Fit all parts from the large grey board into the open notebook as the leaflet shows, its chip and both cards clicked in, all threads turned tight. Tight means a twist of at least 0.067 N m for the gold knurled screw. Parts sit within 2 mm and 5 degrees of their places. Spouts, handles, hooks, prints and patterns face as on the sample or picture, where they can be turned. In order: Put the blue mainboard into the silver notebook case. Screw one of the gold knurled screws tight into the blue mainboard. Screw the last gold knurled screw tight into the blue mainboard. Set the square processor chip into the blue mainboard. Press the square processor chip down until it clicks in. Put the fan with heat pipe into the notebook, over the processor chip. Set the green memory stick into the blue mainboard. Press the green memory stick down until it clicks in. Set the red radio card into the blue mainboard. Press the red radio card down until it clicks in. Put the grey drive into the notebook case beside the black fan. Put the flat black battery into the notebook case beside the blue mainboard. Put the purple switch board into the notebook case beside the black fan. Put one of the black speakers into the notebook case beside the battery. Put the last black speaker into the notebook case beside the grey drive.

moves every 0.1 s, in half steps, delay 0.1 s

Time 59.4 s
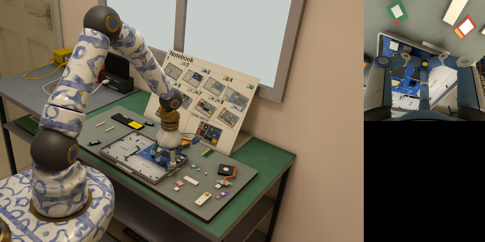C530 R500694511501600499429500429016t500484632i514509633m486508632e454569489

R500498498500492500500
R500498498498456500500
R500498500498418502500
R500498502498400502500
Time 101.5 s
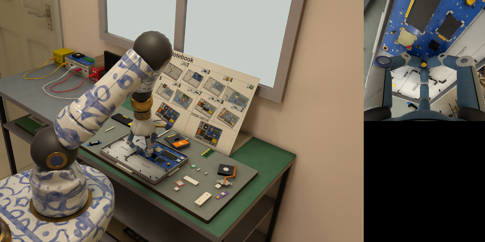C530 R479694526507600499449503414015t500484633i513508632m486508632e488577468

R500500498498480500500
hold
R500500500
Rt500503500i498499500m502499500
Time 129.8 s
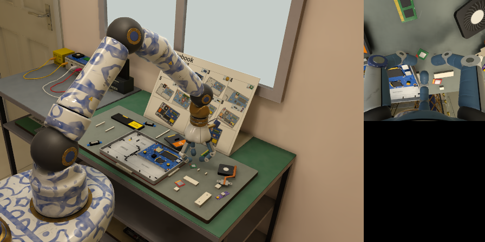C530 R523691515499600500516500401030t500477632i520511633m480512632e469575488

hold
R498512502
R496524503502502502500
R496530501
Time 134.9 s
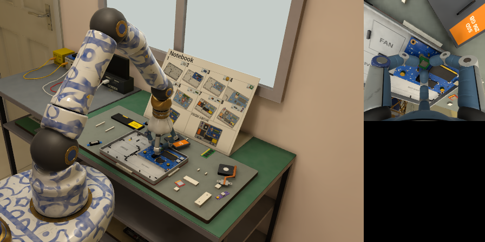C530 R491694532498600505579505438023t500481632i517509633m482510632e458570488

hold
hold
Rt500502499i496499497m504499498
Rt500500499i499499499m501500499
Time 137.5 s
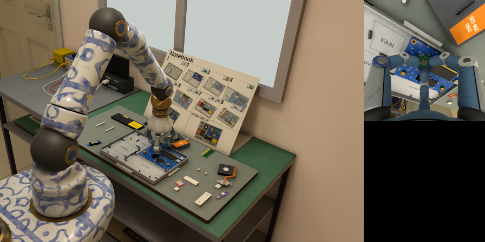C530 R491693532499600504578503438021t500482632i516509633m484509633e457570489

R500500502496500501500t500504500i496497500m505498500
Rt500504500i495498500m505498500
R498498500496500499500t500504500i495498500m505497500
Rt500504500i495497500m505497500
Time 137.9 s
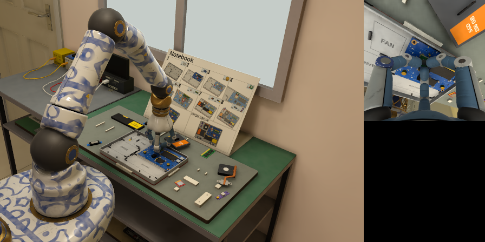C530 R491693533498600501578502438009t500487633i511506633m489507633e457571490

R500500500t500505500i495497500m505497500
R500504500t500505500m504497500
R500508500t500505500i497498499
R500512500t500502498i496498497m504498497
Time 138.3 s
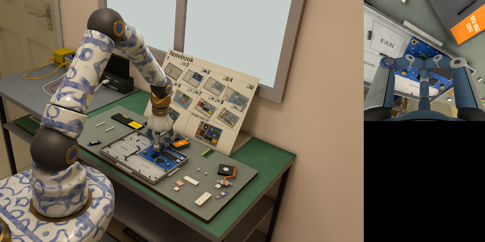C530 R491693533499600500578501438000t500491633i507504634m493504634e456571491

R500512500t500503497i494497496m506497496
R500518500t500503498
R498520500
R498524500t500505497i491495495m509495495
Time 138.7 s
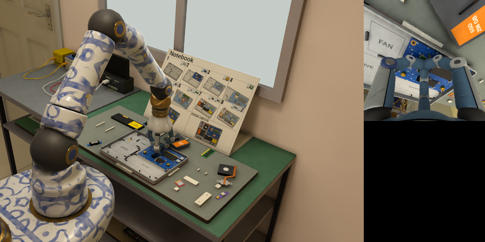C530 R491694533499600500578501438000t500492632i506503632m493503633e457572491

R498526500500500502500t500512492i482490486m518490486
R498526500t500518486i476486476m525486476
Ri475486476m525486476
Ri476486476
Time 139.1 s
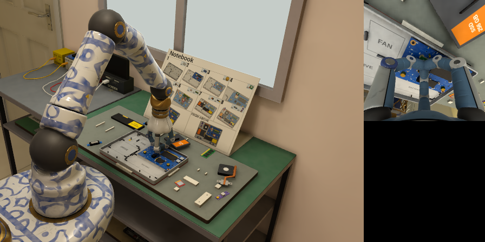C530 R491695532499600501578501437000t500494630i505503631m494503631e457572491

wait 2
R498510502t500515488i478488479m522488479
R502492500t500506495i489494490m512494490
R522474488500490500500t500495500i503502499m498502499
R546462472500478500500t500491502i509505501m492505501
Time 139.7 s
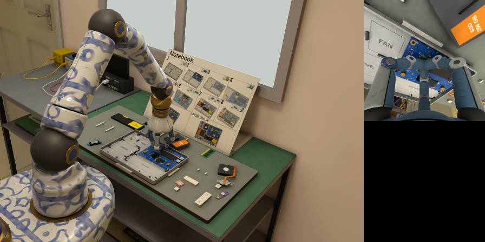C530 R491693532499600500579501438000t500493631i505503631m494503631e457571491

R568472458500468500500t500492502
R583490451500460500500
R588498446500458500500
R590498444500458500500
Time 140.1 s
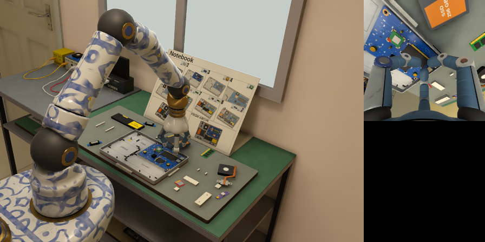C530 R507688523499600500592501461015t500485632i513508632m487507632e464569484

R590498446500456500500
R590500446500456500500
R588500446500458500500
R588498446500458498500
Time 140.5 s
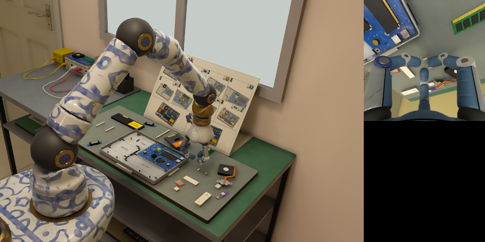C530 R527688511498600501600502494015t500484632i514508632m486508633e477572476

R584498449500458498500
R577500454500462500500
R557500466500472500500
R537500477500482498500
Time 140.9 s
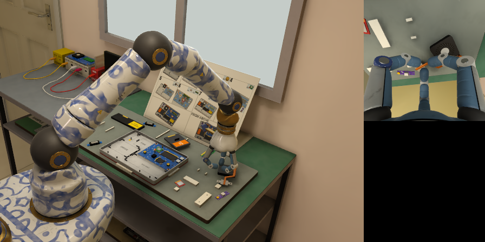C530 R545688501498600501597502523015t500484632i514508632m486508633e488578469

R518500489500492498500
hold
hold
hold
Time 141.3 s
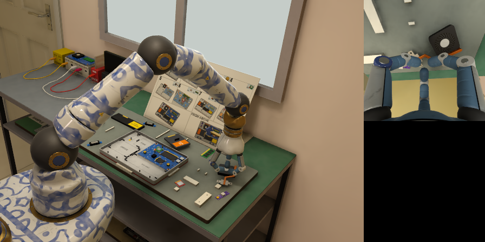C530 R549688499499600501596501529015t500484632i514508632m486508633e491580467

hold
hold
hold
R500500502
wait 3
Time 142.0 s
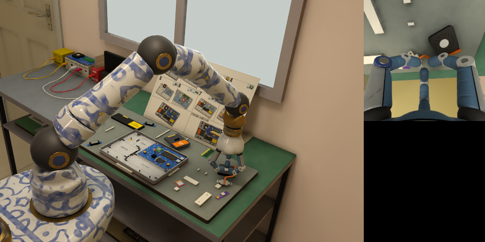C530 R549688499499600501596501529015t500484632i514508632m486508633e490580468

R500512500
R500524500500498500500
R500530500
R500532498
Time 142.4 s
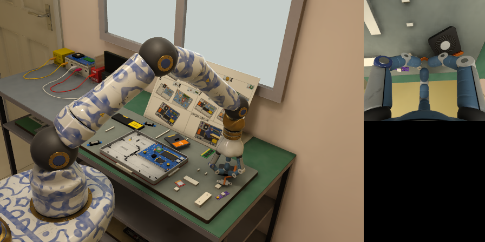C530 R549691499499600501596501529015t500484632i514508632m486508633e491581468

R500526498
R500516500
hold
R500502500
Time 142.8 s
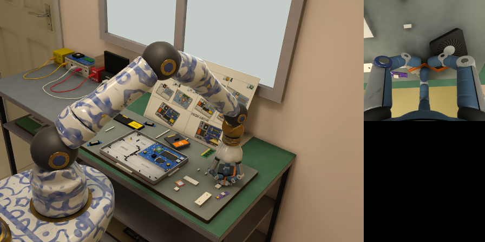C530 R549696499499600501596501529015t500484632i514508632m486508632e493584469

hold
hold
Rt500503500i498499500m502499500
Rt500505500i496498500m504498500
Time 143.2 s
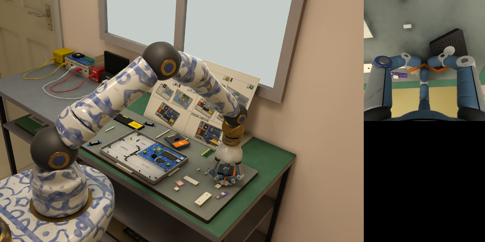C530 R549697499499600501596501529015t500484632i514508632m486508632e493584469

Rt500505500m504498500
Rt500505500i496498500m504498500
Rt500504500i496498500m504498500
Rt500499500i496498500m500500499
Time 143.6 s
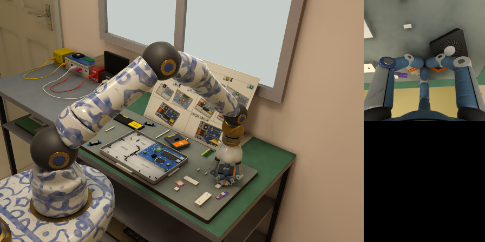C530 R549696499499600501596501529006t500490633i510506633m490506633e493584469

Rt500503497i495497496m505497495
Ri496498496
Rt500504498m506497497
Ri497499498
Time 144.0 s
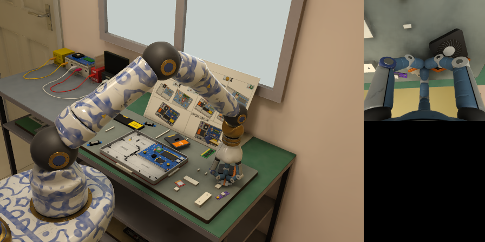C530 R549696499499600501596501529004t500491632i508504632m490506632e493584469

hold
hold
R500498500m505496497
R500494500
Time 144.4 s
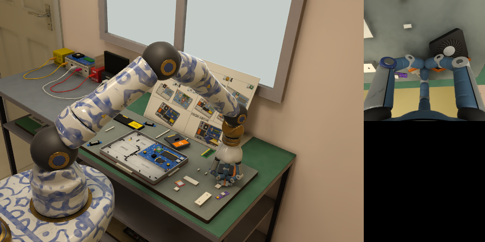C530 R549696499499600501596501529003t500491632i508504632m491506632e493584469

R500492500i496499498
R500490500
R500488500
R500484500
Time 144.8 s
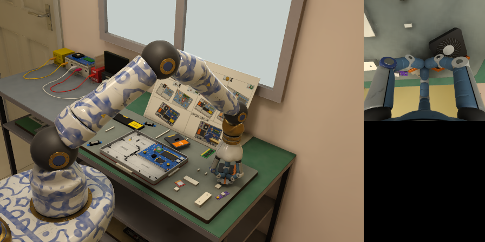C530 R549695499499600501596501529003t500491632i508504632m491506633e493583469

R500482500
R500488500
hold
hold
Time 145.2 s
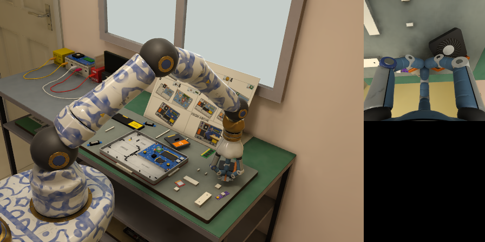C530 R549692499499600501596501529003t500491632i508504632m491506633e492581468

R496486503
R491472506500496500500i496500498
R469470518500484500500
R445476534500472500500
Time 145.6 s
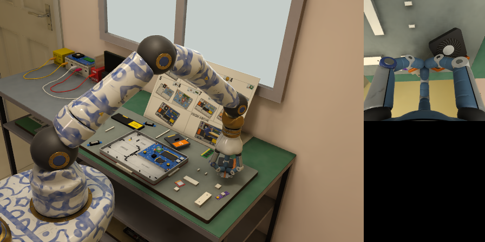C530 R547688500499600501595501532003t500491632i508504633m491506633e490580468

R427486545500464500500
R420496551500460500500
R416500551500458502500
R416500551500456502500
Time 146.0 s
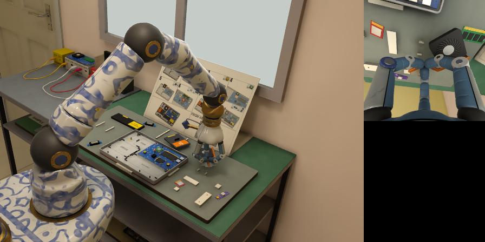C530 R531686510500600501582500557003t500491632i508504633m491506633e482573470

R416498551500456500500
R414500554500458500500
R416500553498458502500
R416500551498458502500e480494514
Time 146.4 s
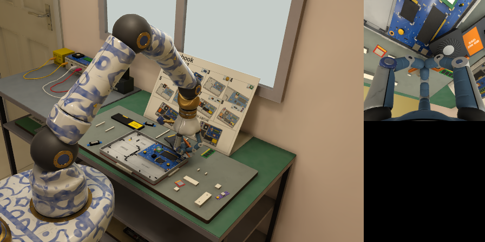C530 R511686521500600500558500581003t500491632i508504633m491506633e475569473

R416498551500458502500
R418500551500460502500
R423508548500462500500
R436516540500468500500
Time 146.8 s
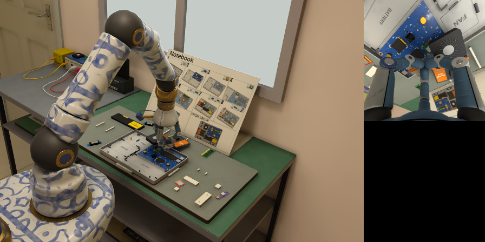C530 R493686532499600499530501595003t500491632i508504633m491506633e470568477

R459524523500480502500
R484526511500490502500
R496516503
hold
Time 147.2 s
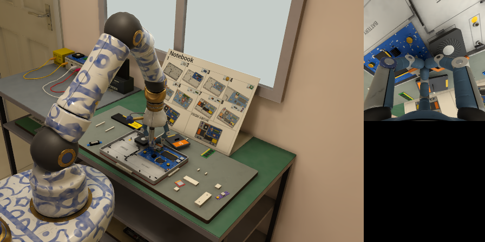C530 R486691536499600499517501599003t500491632i508504633m491506633e468571482

hold
R500500500
hold
R500504500502500502500
R500508498503500504500
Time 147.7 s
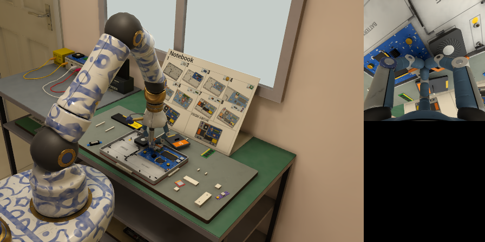C530 R485691536499600499517501599003t500491632i508504633m491506633e469571483

R500508498
R500506500i496501498m505495496
R500506500
R502506500
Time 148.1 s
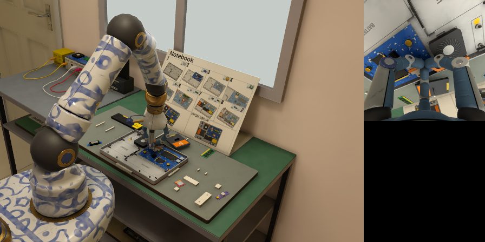C530 R485693536497600500517500599003t500491632i508504633m491506633e470572483

R500504500
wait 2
Rt500502498i497501498m504497497
Rt500501499i499500499m502499499
Rt500499500i501500500m499500500
Rt500498500i501501500m499501500
Rt500498500i502501500m498501500
Rt500497500i503502500m497502500
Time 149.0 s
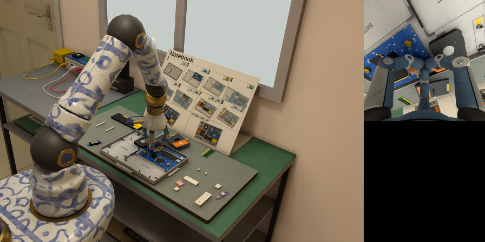C530 R485694536497600500517500599005t500490632i509505632m490506632e470572483

Rt500494501i506504501m494503501
Rt500493501i506504501m494503501
Rt500495500m497502500
Rm498501500
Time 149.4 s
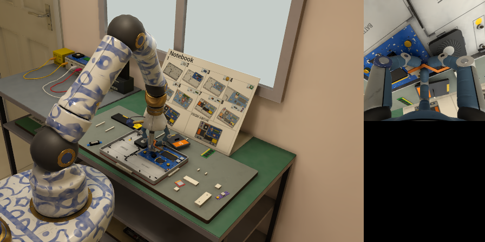C530 R485694536497600500517500599018t500483633i515508633m485509632e470572483

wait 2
R500498500
R500492500
R500486500
R500478500
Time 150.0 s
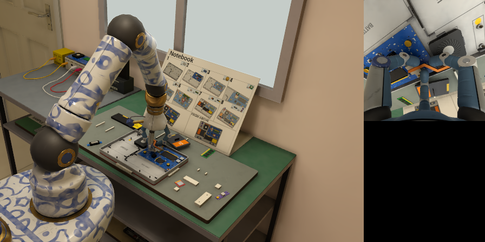C530 R485693536497600500517500599021t500482632i516509633m484510632e470572483

R500474500
R500484500
hold
hold
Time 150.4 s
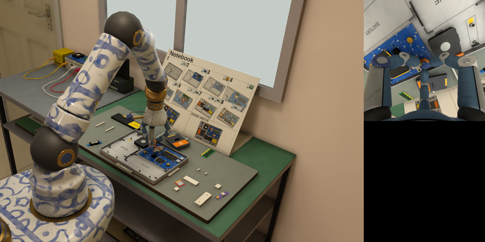C530 R485689536497600500517500599021t500482632i516509633m484510632e469570481

hold
R516500499500490500500t500497500i502501499m498501500
R536500500500478500500t500491500i507504499m493504500
R560498498500464500500t500488501i510506500m490505501
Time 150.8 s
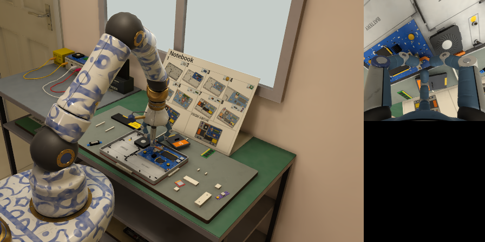C530 R488689536497600500511500599024t500480632i517510632m483510632e470570481

R579498498502452498500
R593500500502444498500t500496500m496502500
R601500498500438500500
R603498498500438500500
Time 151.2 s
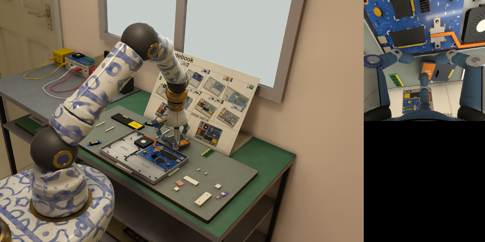C530 R506689537498600500473499596044t500470633i526515633m474515633e480576478

R603498498502438498500
R595500500502440498500
R585504499500446498500
R563508499500462498500
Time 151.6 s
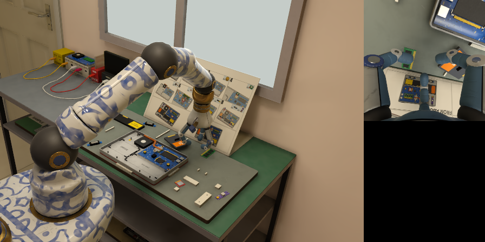C530 R528688537497600500433498574044t500469633i526515633m474515633e492586475

R538512499502478498500
R516508501502490498500
hold
hold
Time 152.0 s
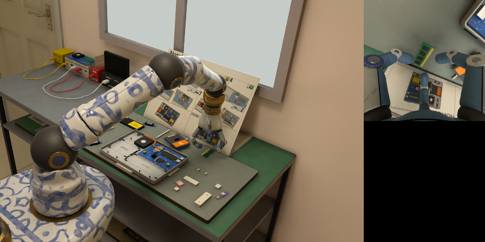C530 R536690537498600501422498563044t500469633i526515633m474515633e497593475

R496508501500498498500
R496520501
R494530503500496500500
R494534503500496500500
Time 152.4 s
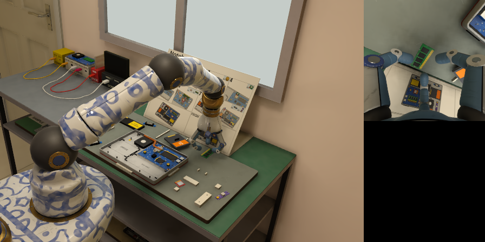C530 R535693537499600500421499562044t500469633i526515633m474515633e497594475

R498526502
R500518502
R500508500
hold
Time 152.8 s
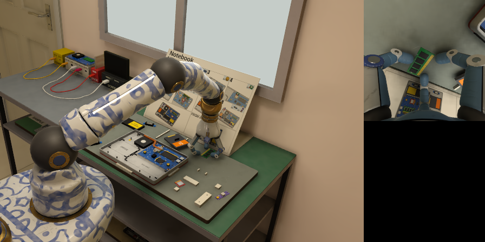C530 R534699538499600500421499561044t500469633i526515632m474515632e498597477

Rm499501500
hold
Rt500501500i498499500m502499500
Rt500503500i496498500m504498500
Rt500503500
Rt500506500i496498500m504498500
Ri496497500m504498500
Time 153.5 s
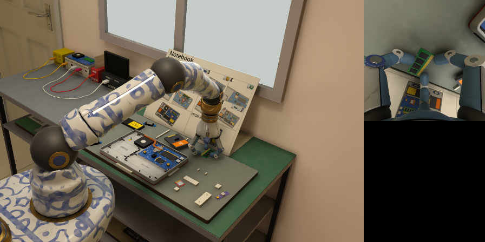C530 R534699538499600500421499561038t500472632i523514632m477513632e498597477

Rt500499500m500500501
Ri496497500m499500500
Ri496497500
Rt500502499i499499499m502498499
Rt500505498i498498498m505497498
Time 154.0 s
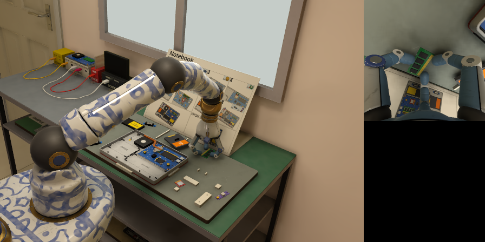C530 R534699538499600500421499561035t500472633i519512633m478513633e498597477

Ri498498498
Rt500505499i497497498m504496498
hold
R500496500t500504499
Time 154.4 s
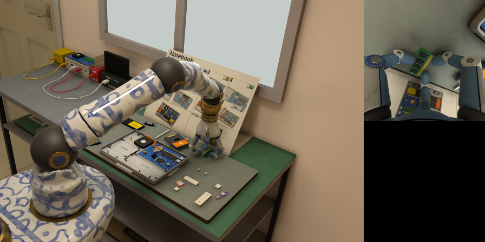C530 R535699538499600500421499561033t500473632i519512632m481513632e498597477

R500492500i498496498
R500490500
R500488500
R500484500
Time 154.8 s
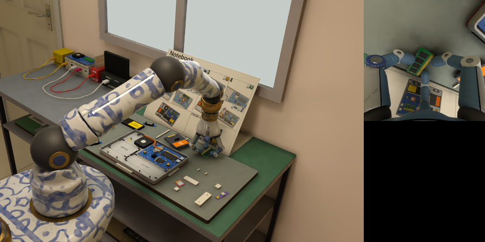C530 R534697538499600500421499561031t500473633i518512632m482512631e497596477

R500484500
R500490500
R500496500
hold
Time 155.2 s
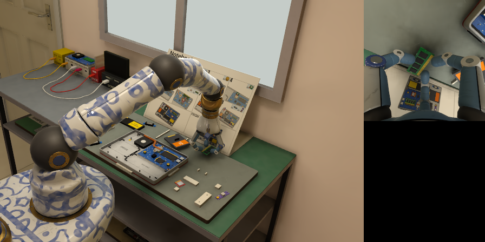C530 R534694538499600500421499561031t500473633i518512632m482512631e497594476

hold
R496482499500504500500
R489468496500514500500
R466470490500544500500
R442478484498576502500
